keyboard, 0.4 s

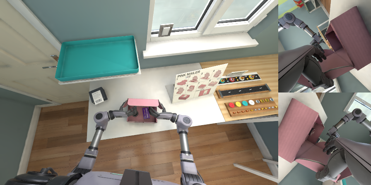R 119 706 164, -46 16 87, -88 3 -47, 68, tips 15 6 125, 24 89 125, 5 89 125, -15 90 122, -37 89 109. L -66 706 171, 54 16 83, -83 -3 55, 68, tips 15 -7 125, 24 -89 126, 5 -89 125, -15 -90 122, -37 -89 109. Base. Head 7 69. Camera 1644, 0 93 36, 100 0 0

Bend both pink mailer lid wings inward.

R> a2 f1 s3 x1 thumb 1 0 0 L> d2 f1 s2 x1 thumb 1 1 0
